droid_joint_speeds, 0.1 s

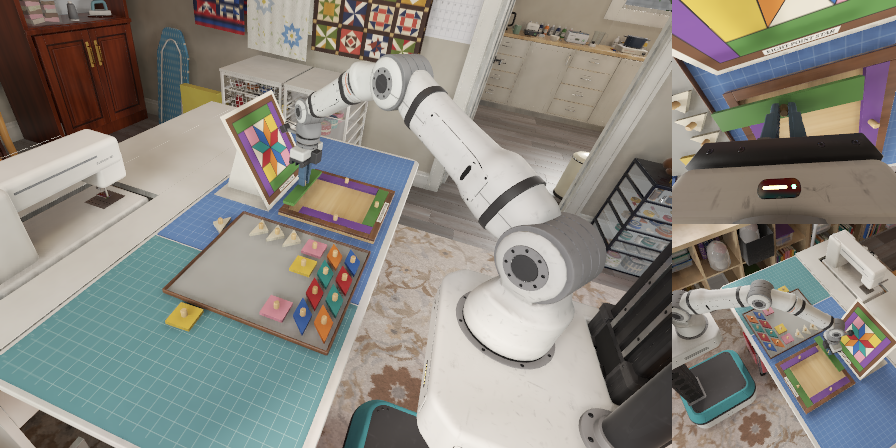R joints 39 65 59 0 56 -28, 608 -449 81, 1 0 -100, -20 -98 0, 12. Torso joints 530. Base. Camera 269 488 662, 18 -78 -59, -94 -31 12

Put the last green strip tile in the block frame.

[0.08, 0.16, -0.22, 0.00, 0.05, -0.08, 1.00, 0.000, 0.000, 0.000, 0.00]
